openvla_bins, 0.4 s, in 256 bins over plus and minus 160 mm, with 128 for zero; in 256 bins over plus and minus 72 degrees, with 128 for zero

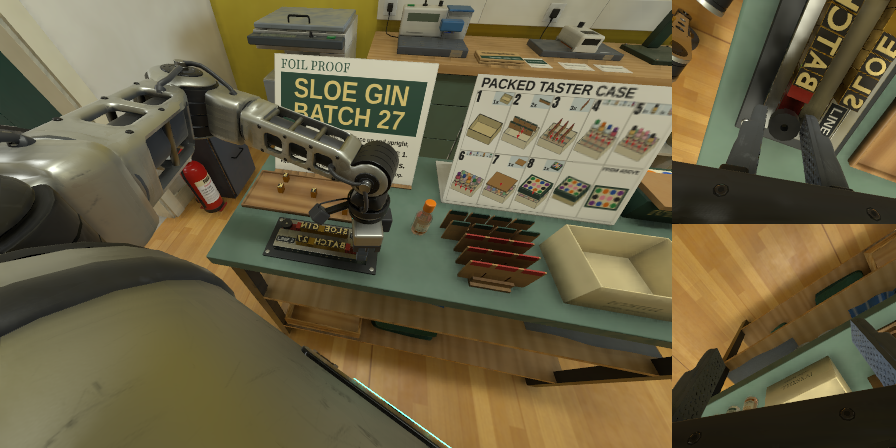R 418 155 129, 0 62 79, -85 -41 32, 110. L 53 51 482, 0 62 79, 1 -79 62, 30. Base. Head 31 52. Camera 453, 0 -62 -79

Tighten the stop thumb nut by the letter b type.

128 128 128 128 128 128 255 129 125 124 128 97 88 69 128 128 128 128 128
